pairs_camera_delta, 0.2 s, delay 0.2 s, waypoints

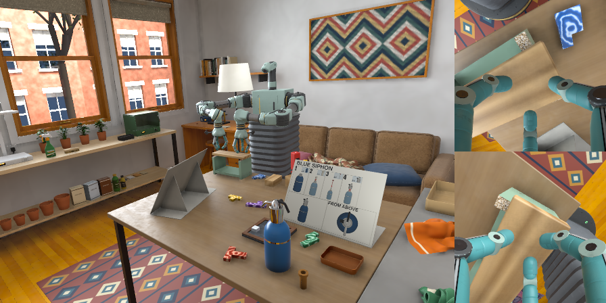R -53 -28 2135, 7 96 26, 61 -25 75, 32, tips 0 -30 145, 18 10 143, -18 11 143. L 102 -7 2017, 7 97 25, 79 10 -60, 50, tips 0 33 147, 29 -16 147, -28 -16 146. Base. Camera 705, -7 -96 -26

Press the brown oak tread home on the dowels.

R: position x=+0 y=+0 z=+0 rotation rx=-0.2 ry=-0.4 rz=+0.5 grip=+17 thumb thumb_x=+0 thumb_y=-2 thumb_z=+2 index index_x=+11 index_y=+7 index_z=+3 middle middle_x=-10 middle_y=+6 middle_z=+3 | L: position x=+1 y=+0 z=+0 rotation rx=-0.2 ry=-0.9 rz=+0.1 grip=+1 thumb thumb_x=+0 thumb_y=+0 thumb_z=+0 index index_x=+0 index_y=+0 index_z=+0 middle middle_x=+0 middle_y=+0 middle_z=+0 | base forward=+0 left=+0 turn_left=+0.0
